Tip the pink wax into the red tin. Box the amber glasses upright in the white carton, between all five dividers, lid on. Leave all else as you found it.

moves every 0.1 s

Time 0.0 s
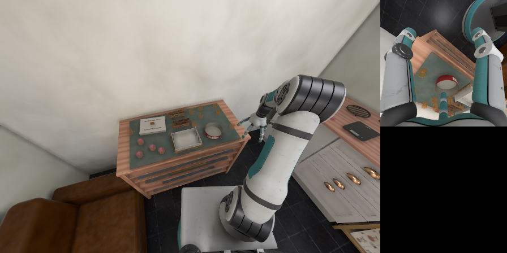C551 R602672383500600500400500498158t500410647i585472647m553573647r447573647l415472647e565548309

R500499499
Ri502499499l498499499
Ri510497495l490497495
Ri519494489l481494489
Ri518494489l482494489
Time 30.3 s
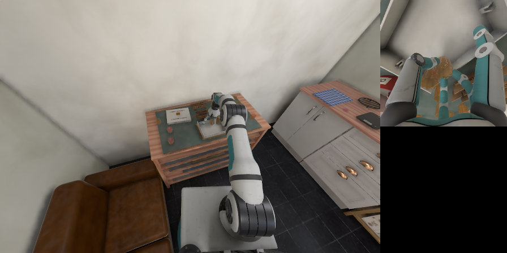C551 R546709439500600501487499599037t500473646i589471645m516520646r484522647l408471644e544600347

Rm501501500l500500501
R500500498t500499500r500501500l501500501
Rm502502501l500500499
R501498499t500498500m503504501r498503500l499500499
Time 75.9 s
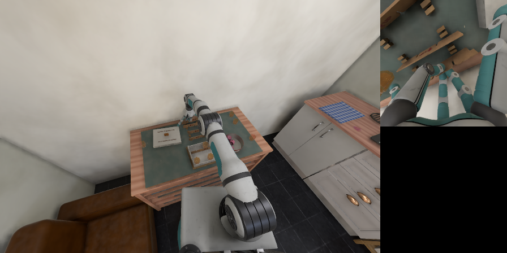C551 R494711443497600507464493593001t500492647i613463629m506506650r494506649l389464631e520612346

R502473496t500510494i493503506l507502506
R504467488t500509495i493503506m493492493l507502506
R507466479i494502504r508490493l506502504
R510476468499501500500i497501502l504501503
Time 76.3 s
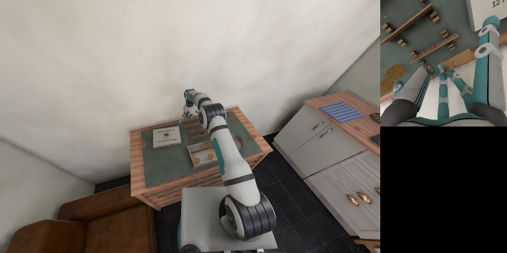C551 R496698439497600507464492593001t500494646i602467639m506508647r494507649l398467638e521594343

R512490460l504501502
R513497456i501499499l505501503
R515499451499501500500l503501502
R516500448l505502503
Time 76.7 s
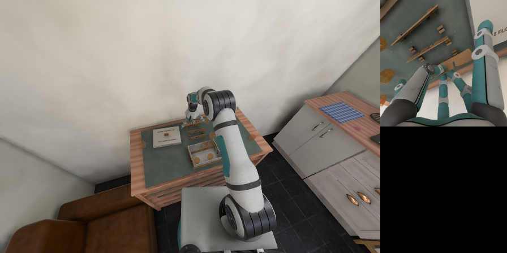C551 R500695423497600507465493593001t500494646i597469642m506508647r494507649l402468641e523574335

R516500447499501499500
R516500446r507489493l503501501
R516500446499501500500l502501501
R517500447l502501501
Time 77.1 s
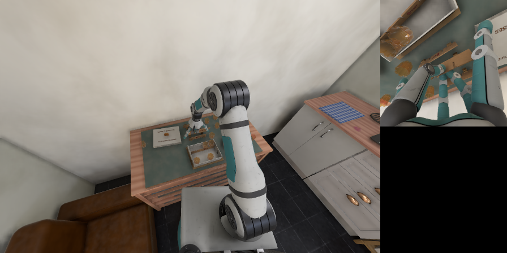C551 R507695397498600506467493594001t500494646i597468642m506508647r494507649l406470643e526559324

R516500448499501500500l504501502
R516500447
R516500447499501500500
R516500449
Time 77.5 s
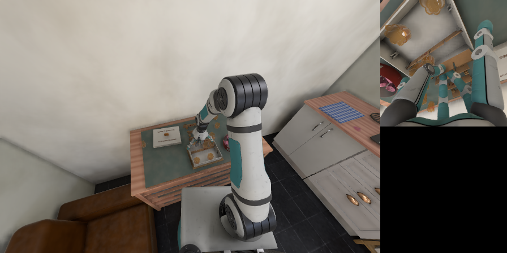C551 R514696374498600506468494595001t500494646i597468642m506508647r494507649l410471645e529549314

R514500453499501500500
R512500462
R509500474499501499500
R505499485
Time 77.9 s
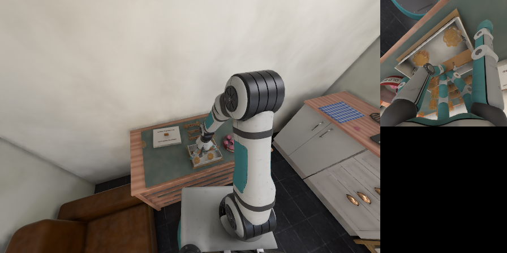C551 R519696358498600505469495595001t500494646i597468642m506508647r494507649l410471645e531544308

R502499493
hold
hold
hold
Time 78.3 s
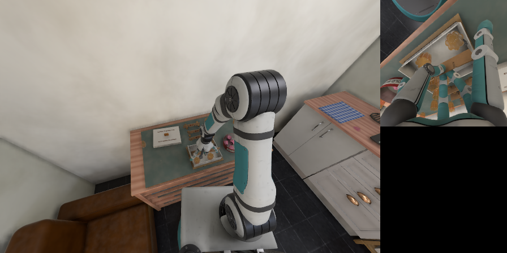C551 R519696356499600505469495595001t500494646i597468642m506508647r494507649l410471645e531543307

Rt500508495i502499498m495495496r505493495l497499498
Rl495498497
Rl494498497
Rt500507496i503500499m495494496l494498497
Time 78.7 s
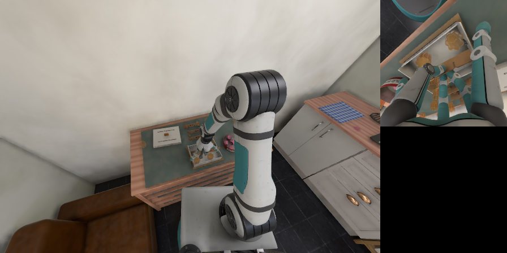C551 R519696356499600505469495595001t500494645i594469643m506509647r494507649l406469643e531543307

Ri503500499l495499497
Rm496495497r503495497
Ri502499498l498499498
Ri502499498l497499498
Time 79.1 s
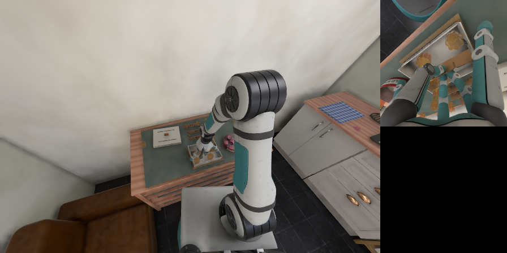C551 R519696356499600505469495595002t500494645i596469643m506509648r493508649l401468640e531543307

hold
hold
R502503499504498499500
R502506499507497498500
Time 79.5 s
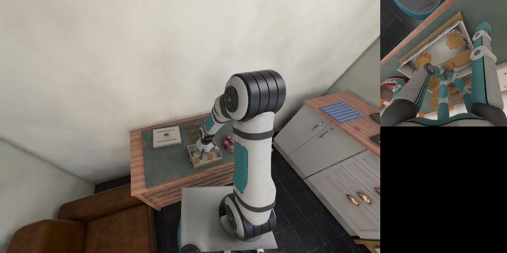C551 R519697356500600508468492594002t500495645i594469644m506509648r493508649l399467639e530543307

R501506499508497498500
R501506500508497498500
R501508500506498499500
R501510499
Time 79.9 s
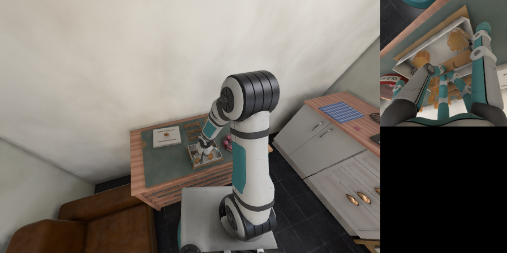C551 R519701357502598518464484592002t500495645i594470644m506509648r493508649l399467639e529544308

R501510499
R501509498
R500507496
R499505496
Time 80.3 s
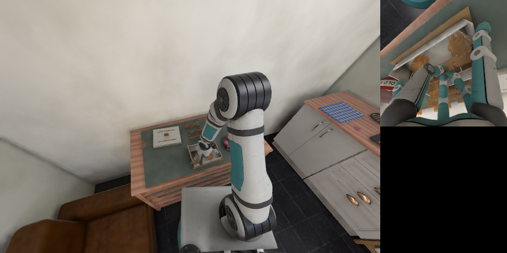C551 R519705356502598518464484592002t500495645i594470644m506509648r493508649l399467639e527547312

R500504498
R501505499500500501500
R502506498499500502500
R502505498499500503500
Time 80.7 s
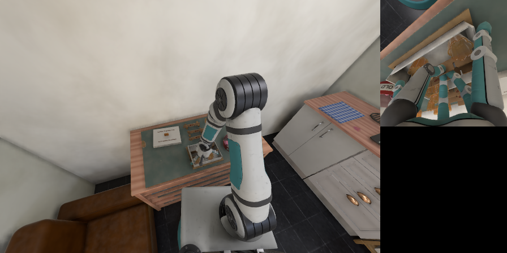C551 R519707355500599517464484592002t500495645i595470643m506509648r493508649l399467639e527549314

R502504500499500503500i502498499l497499498
R503504501
R503505501i502497498r503495497
R502506500500499501500i501497498l498499498
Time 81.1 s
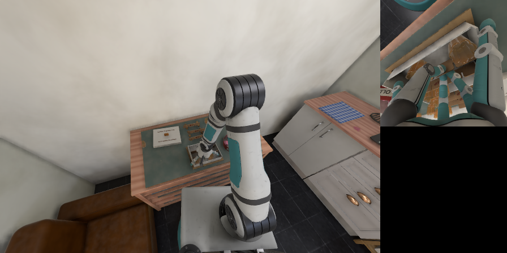C551 R519710355498599516465484592002t500495645i599468641m506509648r493508649l397467637e528551317

R502505500500499501500i501496498l498499498
R502504501i501497498
R502504501
R502502501500500500500
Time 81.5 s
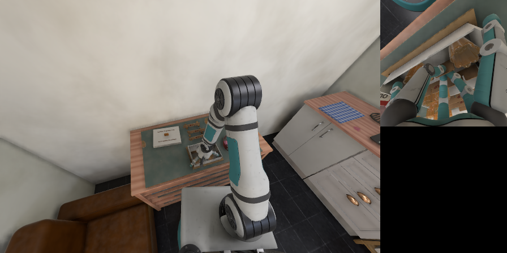C551 R519713355496599516465484592002t500495645i602465637m506510648r493508649l395466635e528553319

hold
hold
R501500501t500503498i502501499m498496498r502497498l498500498
Rt500501500i501500500m500499500r500499500l499500500
Rt500499500i499500500m500501500r500501500l500500501
